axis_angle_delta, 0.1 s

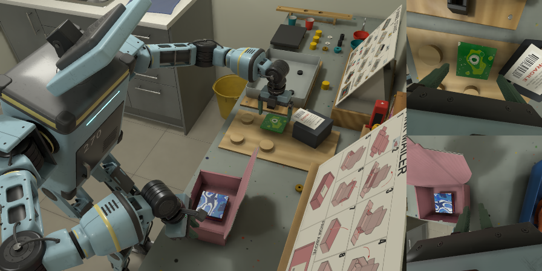R 520 -170 172, 24 26 -94, 33 -93 -18, 20. L 564 476 84, 2 -2 -100, 100 -8 2, 110. Base. Camera 836 -633 1085, -35 63 -70, 91 42 -7

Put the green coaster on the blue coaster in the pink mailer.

right position: 0.2 0.2 -0.1; rotation: -0.61 0.78 0.15 0.2
left position: 0.3 0.8 -0.9; rotation: 0.38 0.14 0.92 2.1; gripper: 11.0
base: 0.0 0.0 0.0
